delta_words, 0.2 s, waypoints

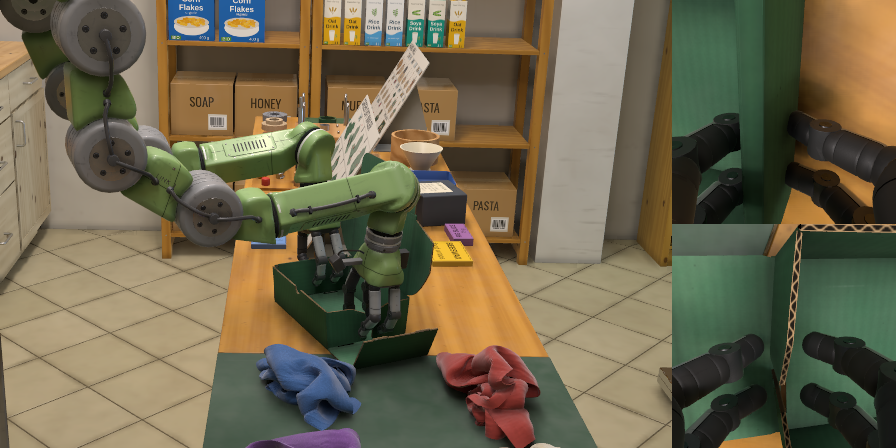R 77 709 1552, -12 99 12, -44 -16 88, 23, tips 18 -20 147, 18 19 147, -18 18 146, -18 -20 146. L -2 720 1770, 12 97 -23, -44 26 86, 3, tips 18 7 143, 18 -12 144, -18 -12 144, -18 7 143. Base. Camera 1592, 1 33 95, 100 -3 0

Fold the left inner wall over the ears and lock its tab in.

R left 5 up 27 away 1 tipaway 2 open 32t500483500i500518500m500519501r500482500 L down 2 tipaway 0 close 3t500477486i500534477m500534478r500465475 B500500500
